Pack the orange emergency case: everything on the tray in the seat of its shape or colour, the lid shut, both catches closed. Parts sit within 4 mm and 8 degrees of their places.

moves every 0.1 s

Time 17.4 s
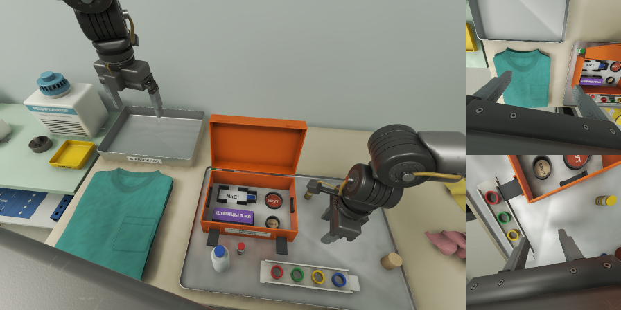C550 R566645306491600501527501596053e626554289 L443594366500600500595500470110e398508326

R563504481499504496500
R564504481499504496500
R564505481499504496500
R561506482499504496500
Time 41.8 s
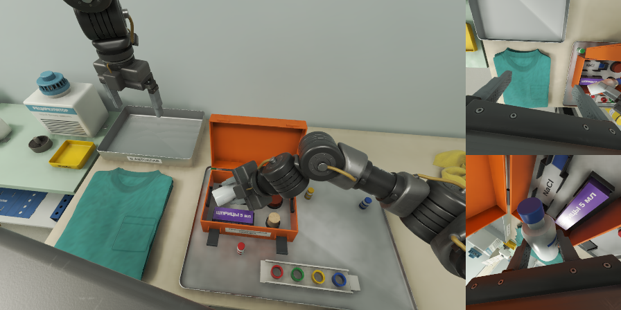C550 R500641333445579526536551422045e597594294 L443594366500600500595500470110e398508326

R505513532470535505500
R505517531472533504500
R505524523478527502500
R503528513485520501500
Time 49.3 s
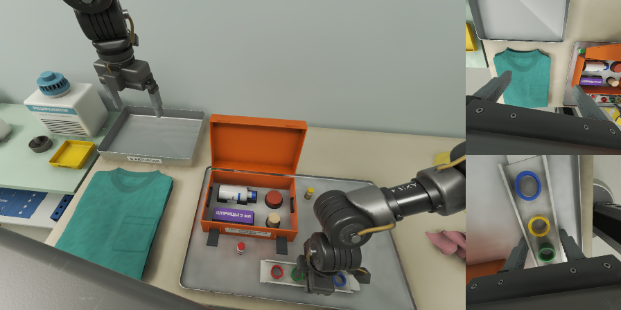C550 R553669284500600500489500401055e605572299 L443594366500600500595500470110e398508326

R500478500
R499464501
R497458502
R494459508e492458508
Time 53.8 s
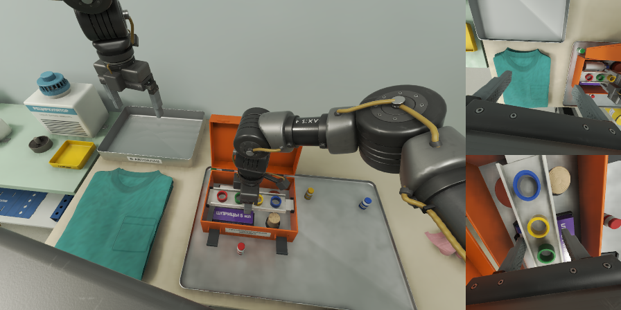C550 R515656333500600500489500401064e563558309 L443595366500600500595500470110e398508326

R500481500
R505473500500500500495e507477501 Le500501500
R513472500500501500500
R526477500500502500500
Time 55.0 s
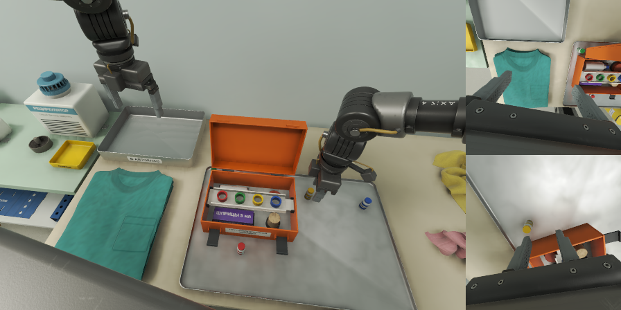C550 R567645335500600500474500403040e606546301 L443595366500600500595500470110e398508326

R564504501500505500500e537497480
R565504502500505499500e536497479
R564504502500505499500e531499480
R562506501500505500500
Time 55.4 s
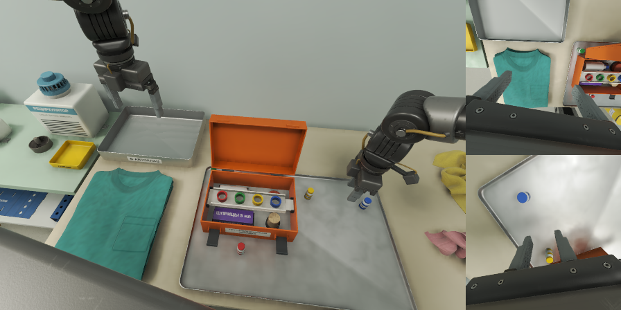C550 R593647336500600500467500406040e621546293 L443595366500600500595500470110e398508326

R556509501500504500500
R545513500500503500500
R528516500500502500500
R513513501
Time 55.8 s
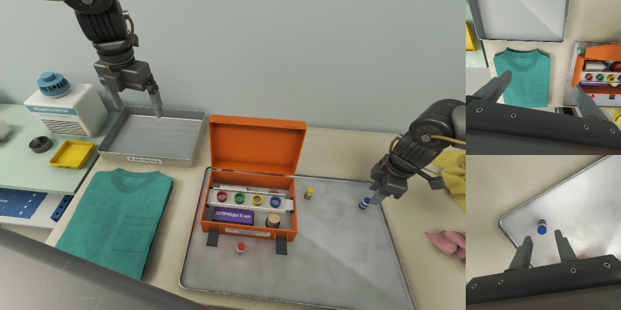C550 R609652336499600500464500407040e628549287 L443595366500600500595500470110e398508326

R503507501
hold
hold
hold
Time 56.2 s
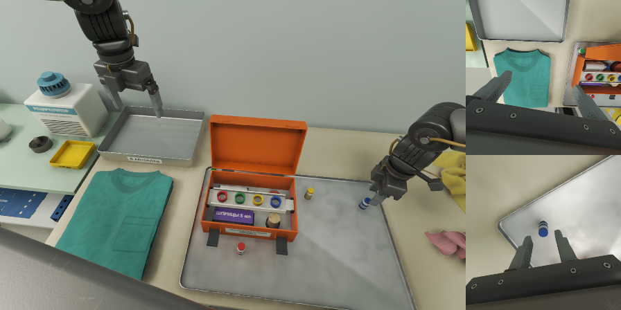C550 R610653336500600500464500407040e628551287 L443595366500600500595500470110e398508326

R500506500500500499497
R499513500
R498520500
R499522501500501500497
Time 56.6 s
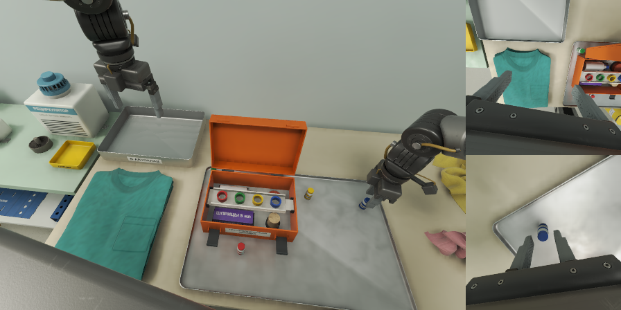C550 R609659336500600500463500407034e627554288 L443595366500600500595500470110e398508326

R500520501
R500517500500500500497
R500511499
R500506499500500500497
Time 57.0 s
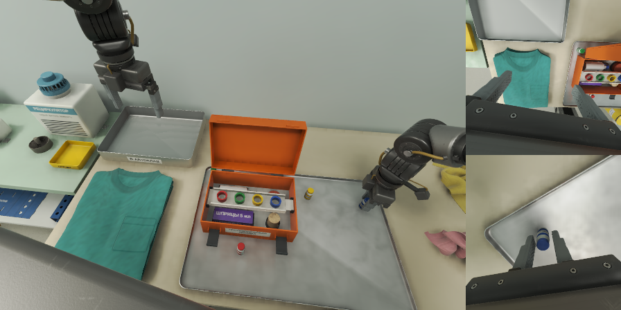C550 R609665336500600500463500407028e625559289 L443595366500600500595500470110e398508326

R500502500
R500501500500500500497
hold
R500500500500500500497
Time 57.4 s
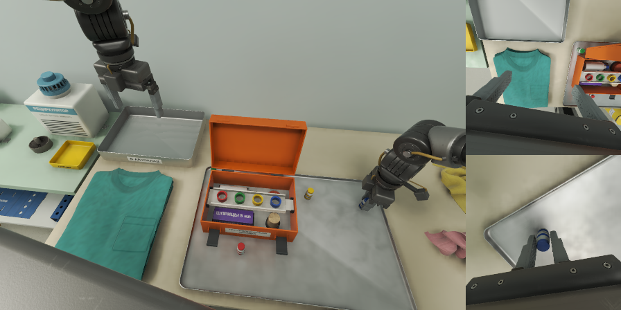C550 R609666336500600500463500407025e625560289 L443595366500600500595500470110e398508326

hold
R500499500500500500497
hold
R500500500500500500497
hold
R500500500500500500497
hold
R500500500500500500497
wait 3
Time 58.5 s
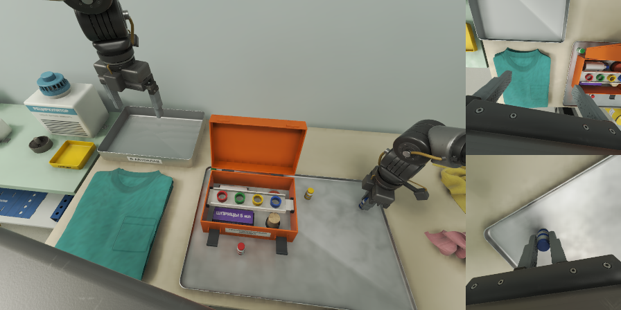C550 R609666336500600499463500407021e625560289 L443595366500600500595500470110e398508326

R500488499
R498477499e504481499
R493470500501499500500
R484471498500498500500
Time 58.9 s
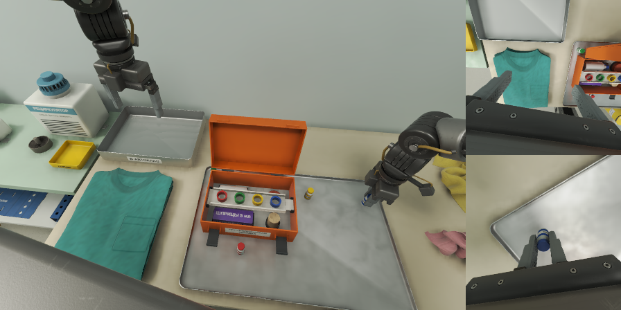C550 R609660336500600500463500407021e626554289 L443595366500600500595500470110e398508326

R469473498500497500500
R455477497500496500500
R445481497500495500500
R441485496499494500500e474489518
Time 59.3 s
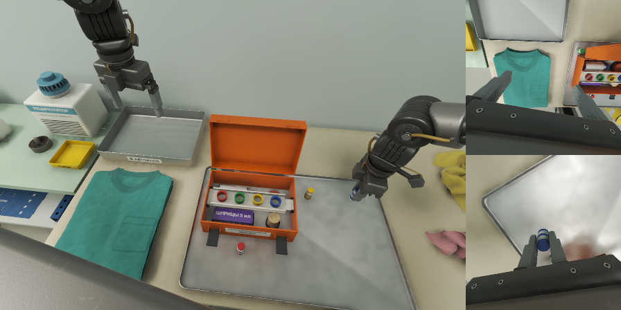C550 R592649335500600500468501405021e622548292 L443594366500600500595500470110e398508326

R438488496499493500500e469491520
R439489496500493500500e465493520
R439489496500493500500e464494519
R440488496500493501500e460493518
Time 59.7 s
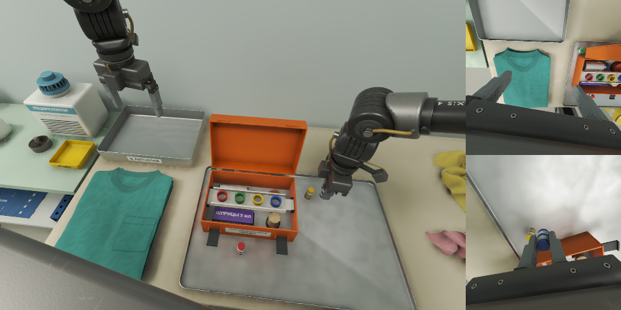C550 R567644333501600500478500402021e608544300 L443594366500600500595500470110e398508326

R440490495500493501500
R440491496500494501500
R446495497500495500500
R456500497500496500500
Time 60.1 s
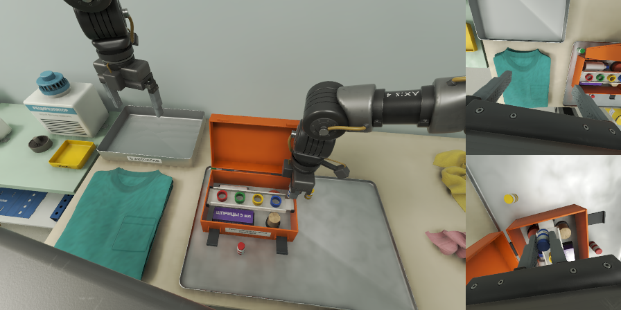C550 R543640332500600500486500401021e591543306 L443594366500600500595500470110e399508326

R472506498
R486510499
R497508500
hold
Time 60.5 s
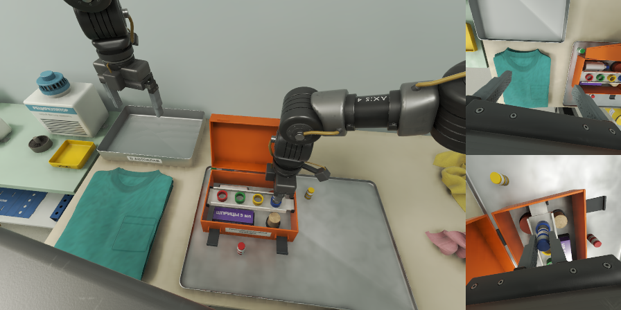C550 R535643331500600500488500401021e584546308 L443594366500600500595500470110e398508326

hold
hold
hold
R501502500
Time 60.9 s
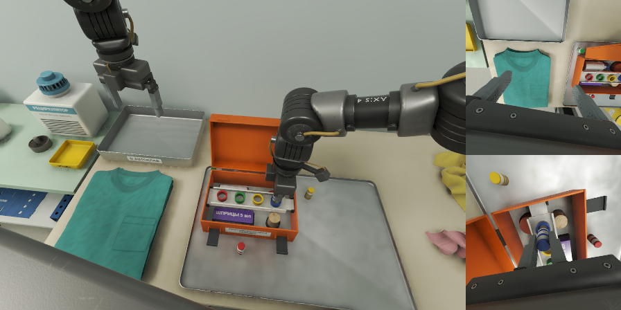C550 R535643331500600500488500401021e585546308 L443594366500600500595500470110e399508326

R501505500
R501508500
R500510500
R500510500
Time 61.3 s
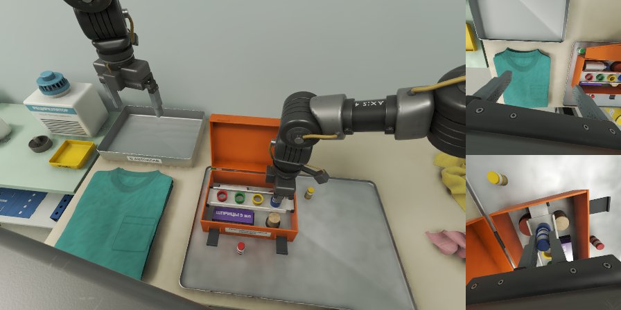C550 R535646331500600500488500401021e584548308 L443594366500600500595500470110e398508326

R500510499
R500508500
R500506500
hold
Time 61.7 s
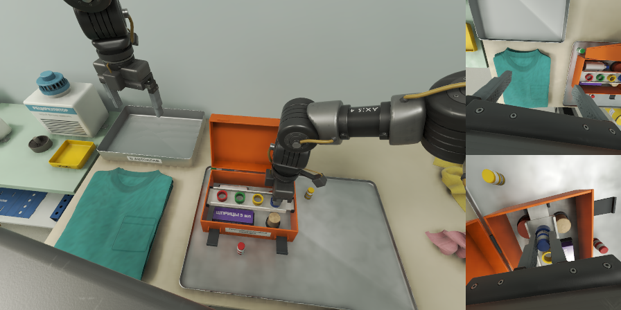C550 R535649331500600500488500401021e584551308 L443594366500600500595500470110e398508326

hold
R500501500
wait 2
R500501500499500500510
hold
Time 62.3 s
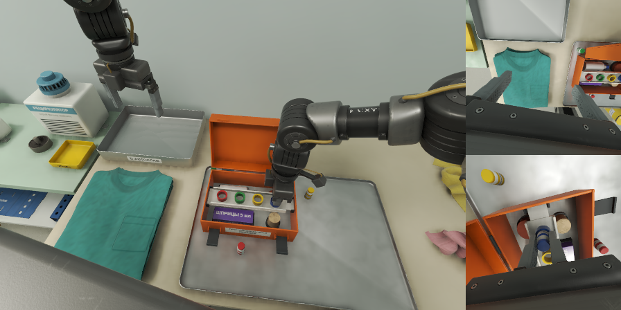C550 R535649331500600500488500401021e584551308 L443594366500600500595500470110e398508326

hold
hold
hold
hold
R500494499
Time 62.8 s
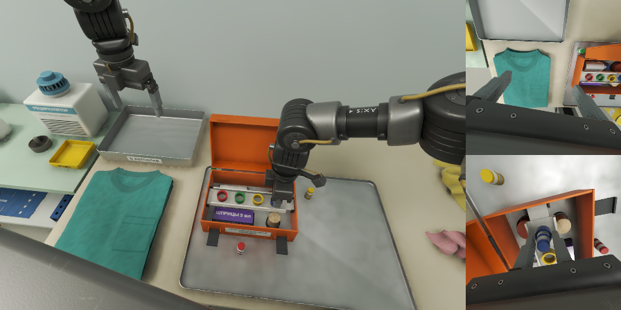C550 R535650331500600499488499401031e583551308 L443594366500600500595500470110e398508326

R500483499
R503472501500499500510e505478498
R507466503500498500500e508471497
R519468507500496500500
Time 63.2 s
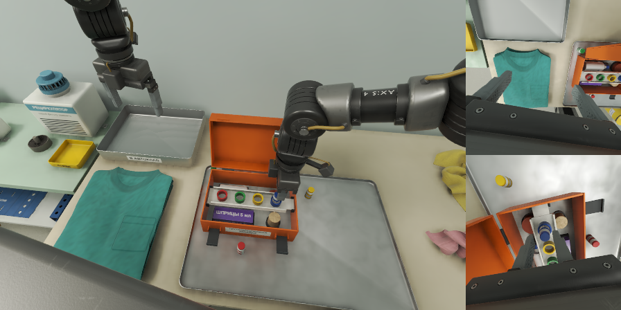C550 R537638332500600500490500400040e586544308 L443594366500600500595500470110e399508326

R534474514500493500500
R546484519500491500500
R551492523500489500500
R549503521500489500500
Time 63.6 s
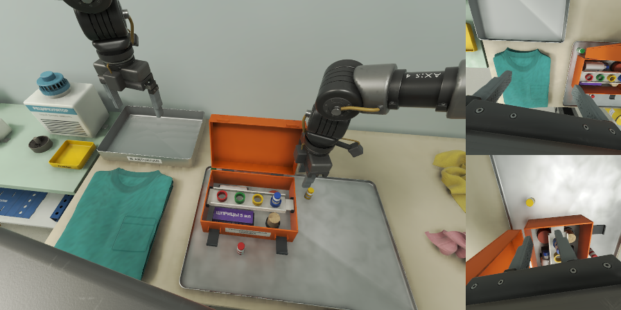C550 R555633340500600500504500400041e596537304 L443594366500600500595500470110e398508326

R542513518500490500500
R529526512500492500500
R518537507501494500500e501522502
R509541503
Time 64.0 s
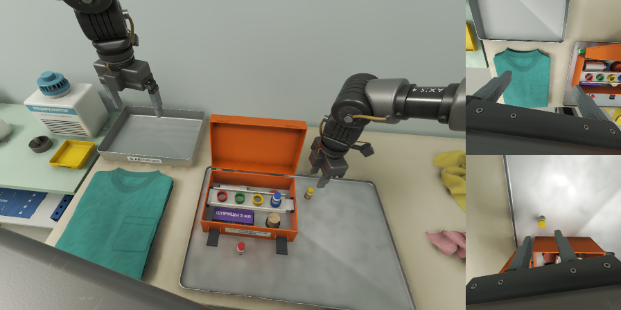C550 R566645344500600500514500401041e600543303 L443595366500600500595500470110e398508326

R503535502
R500525500
R499512499
R500503499500500499500
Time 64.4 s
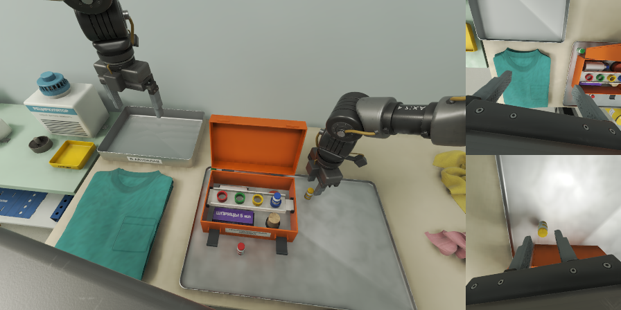C550 R567654345500600500514500401041e599550304 L443595366500600500595500470110e398508326

R500499500
hold
R500501500500500500497
R500506501
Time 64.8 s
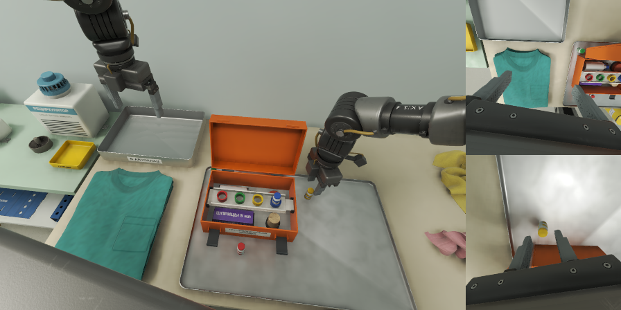C550 R567654345500600500515500401041e599550304 L443595366500600500595500470110e398508326

R499513501
R499519501500499500497
R499522500500499500497
R499520500500500500497
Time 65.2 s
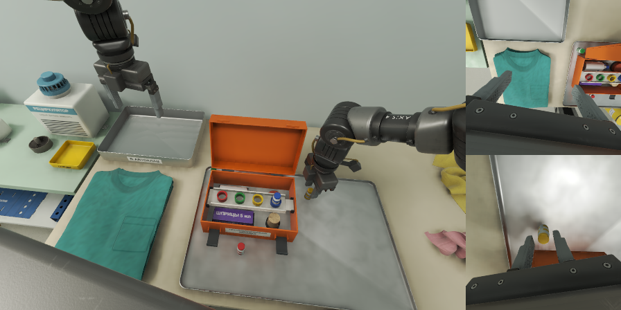C550 R566662345500600500515500401034e597556305 L443595366500600500595500470110e398508326

R500516500500500500497
R500511500500500500497
R500507500500500500497
R500502500500500500497
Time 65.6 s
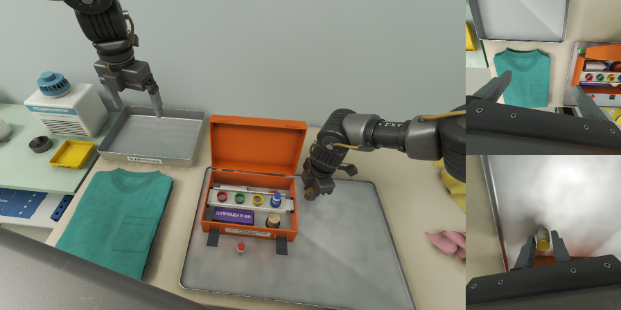C550 R566666345500600499515499401028e595560305 L443595366500600500595500470110e398508326

R500500500501500500497
R500500500501500500497
R500500500500500500497
R500500500500500500497
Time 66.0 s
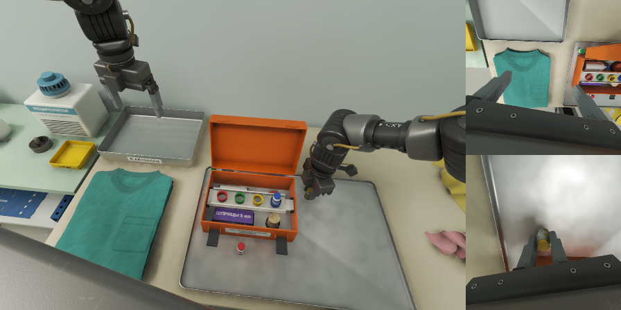C550 R566666345500600500515500401022e596560305 L443595366500600500595500470110e398508326

R500499500500500500497
hold
R500500500500500500497
hold
R500500500500500500497
R500499500500500500497
hold
R500500499500500500497
hold
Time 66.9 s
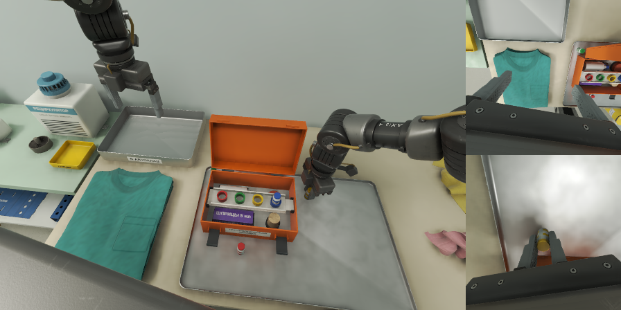C550 R566666345500600500515500401021e596560305 L443595366500600500595500470110e398508326

hold
hold
R500489500
R500476500
R500459500e508467500
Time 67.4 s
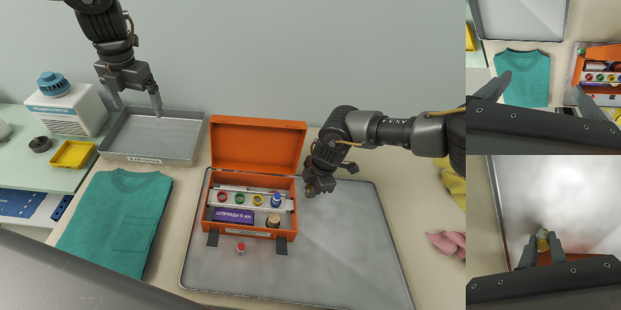C550 R566661345500600500515500401021e597557305 L443595366500600500595500470110e398508326

R500449499
R498444499500501500500
R497445499500502500500
R493451498499503500500
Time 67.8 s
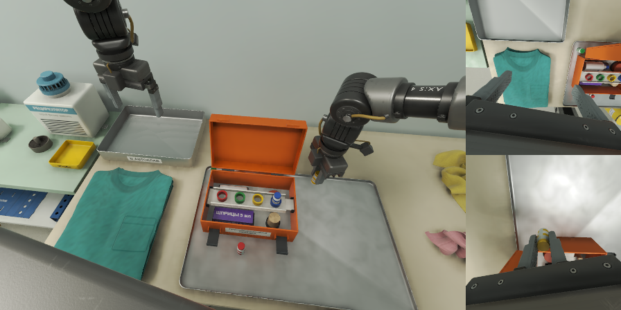C550 R566642345500600501514500401021e600541303 L443594366500600500595500470110e398508326

R487458496499504500500
R479468494499504500500
R473476492500505500500e487482501
R466486491500505500500
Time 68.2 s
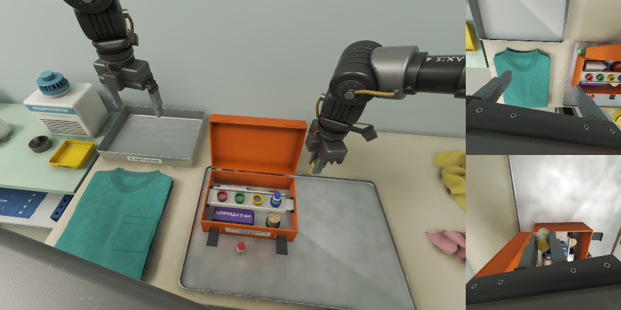C550 R558625343500600500508500400021e597531303 L443594366500600500595500470110e398508326

R462496489500506500500
R455507487500507501500
R449514485500508501500
R447520485500508500500
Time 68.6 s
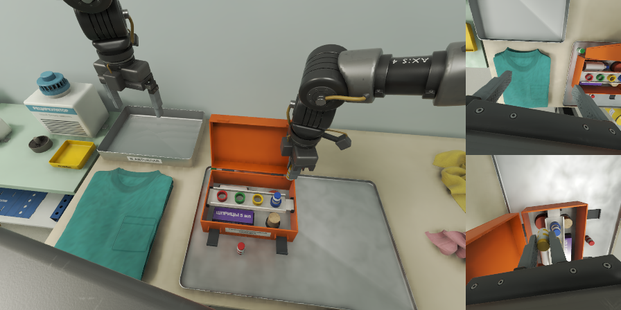C550 R543626339500600500500500400021e587534306 L443594366500600500595500470110e398508326

R449524485500507500500
R459527489500506500500
R472528492500504500500e476521505
R486526496e486517503
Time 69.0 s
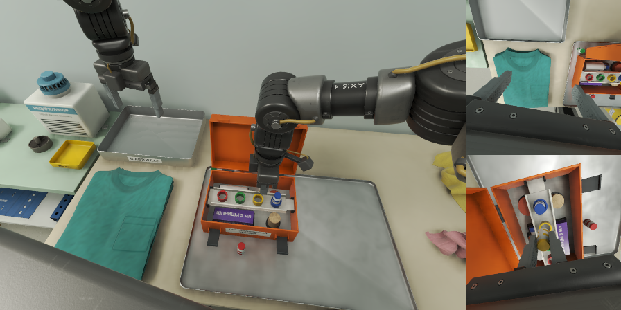C550 R523637333501600500490500401021e574543309 L443595366500600500595500470110e399508326

R496522498500501501500e494515501
R501513500
hold
R500499500
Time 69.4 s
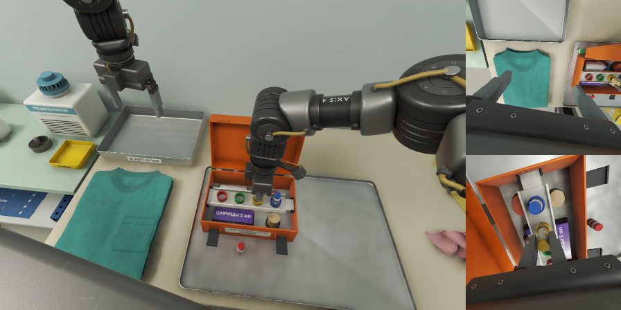C550 R522643333500600500489500401021e572547309 L443594366500600500595500470110e398508326

hold
hold
R500502500
R499504500
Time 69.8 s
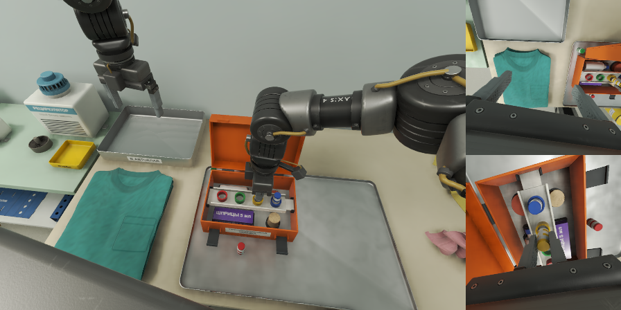C550 R522643333500600500489500401021e572547310 L443594366500600500595500470110e398508326

R499507500
R500509500
R500511500
R501510500
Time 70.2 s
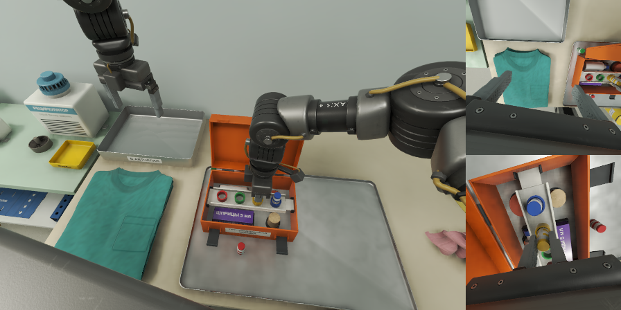C550 R522646333500600500489500401021e571550310 L443594366500600500595500470110e398508326

R501508500
R500505500
R499503499
R500502499
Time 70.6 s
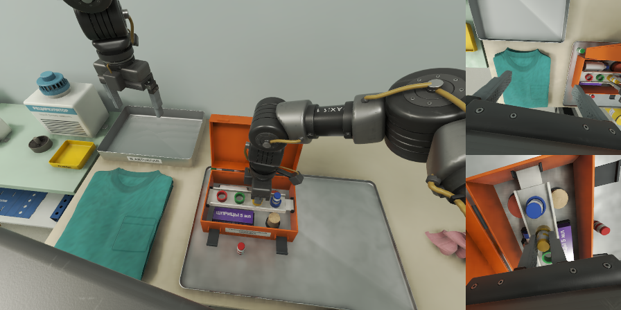C550 R522649333500600500489500401021e571552310 L443594366500600500595500470110e398508326

hold
hold
hold
R500500500500500499500
L498499500
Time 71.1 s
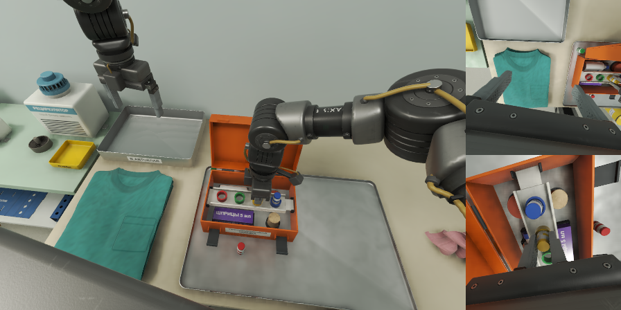C550 R522650333500600500489500401021e571552310 L443594366500600500595500470110e398508326

L496498500
L493496500501500500500
L490495500e494495493
L487494500501500500500e492494491
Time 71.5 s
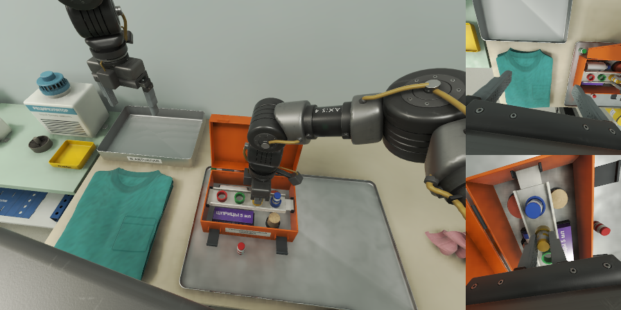C550 R522650333501600500489500401021e570552310 L439593366500600501595500470110e397507324

L484493499502500500500e490494489
L481491499e487495487
L478490498502500500500e486494485
L476490497502500500500e484495484
